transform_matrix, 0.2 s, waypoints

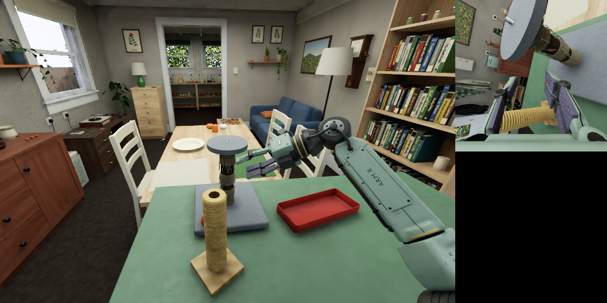R 736 58 248, 7 86 -50, 38 -48 -79, 52. Base. Camera 247 18 522, 89 18 -42, 20 -98 0
matrix: 0.922 0.381 0.066 0.736 0.138 -0.484 0.864 0.058 0.361 -0.788 -0.499 0.248; gripper: 0.052
base: 0.000 0.000 0.000

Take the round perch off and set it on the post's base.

matrix: 0.965 0.219 0.141 0.755 -0.066 -0.319 0.946 0.048 0.253 -0.922 -0.293 0.261
